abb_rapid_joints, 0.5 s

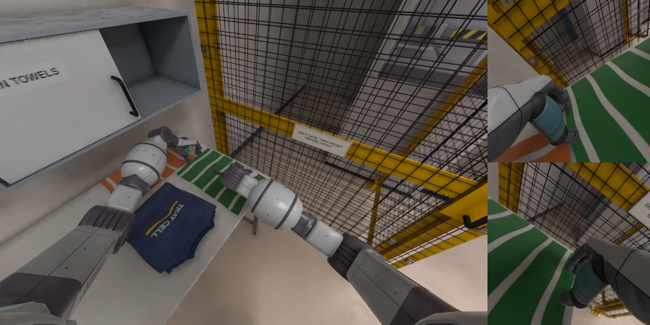R joints 39 17 -55 99 -5 -100 83, 635 -20 49, 3 -2 -100, 83 -56 3, 50, tips 21 23 153, 30 93 155, 6 93 154. L joints 49 23 -20 57 53 -59 -36, 857 296 47, 3 -2 -100, -83 55 -4, 50, tips 21 -23 153, 29 -93 155, 6 -93 155. Torso joints 562. Base. Head 0 46. Camera 118 0 763, 69 0 -72, 0 -100 0
T_ROB_R: MoveAbsJ [38.9,17.1,-55.0,98.8,-4.7,-99.9,83.0], vmax, fine, tool0;
T_ROB_R: g_MoveTo 49.8;
T_ROB_R: Set_thumb [21.1,22.9,153.1];
T_ROB_R: Set_index [30.0,92.8,154.9];
T_ROB_R: Set_middle [5.8,93.5,154.5];
T_ROB_L: MoveAbsJ [48.7,23.3,-20.4,57.1,52.6,-59.4,-36.1], vmax, fine, tool0;
T_ROB_L: g_MoveTo 49.8;
T_ROB_L: Set_thumb [21.3,-22.7,153.2];
T_ROB_L: Set_index [29.5,-92.6,154.7];
T_ROB_L: Set_middle [6.1,-93.3,154.5];
Set_torso [562.1];
Set_base [0.0,0.0,0.0];
Set_head [-0.1,46.0];

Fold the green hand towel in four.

T_ROB_R: MoveAbsJ [38.6,17.1,-54.9,98.6,-4.7,-99.4,83.2], vmax, fine, tool0;
T_ROB_R: g_MoveTo 50.3;
T_ROB_R: Set_thumb [21.8,22.5,153.9];
T_ROB_R: Set_middle [5.8,93.8,154.4];
T_ROB_L: MoveAbsJ [49.2,23.0,-20.8,56.2,52.1,-59.6,-35.8], vmax, fine, tool0;
T_ROB_L: Set_thumb [21.5,-22.6,153.2];
T_ROB_L: Set_index [29.5,-92.5,154.7];
T_ROB_L: Set_middle [6.0,-93.8,154.6];
Set_base [0.0,-0.1,0.0];
